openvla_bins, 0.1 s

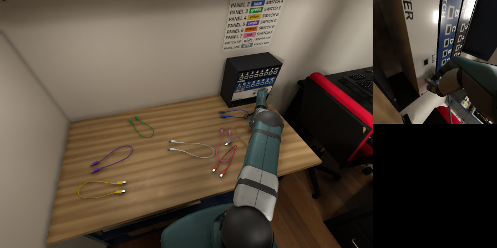R 474 -187 1055, 60 -37 71, -15 -92 -36, 0, tips 16 37 124, 16 59 126, 7 45 63. Base. Head -15 49. Camera 1562, 0 -66 -75

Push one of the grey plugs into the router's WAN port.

128 129 127 128 128 128 0 128 128 128 128 128 128 128 128 128 128 128 128 128 128
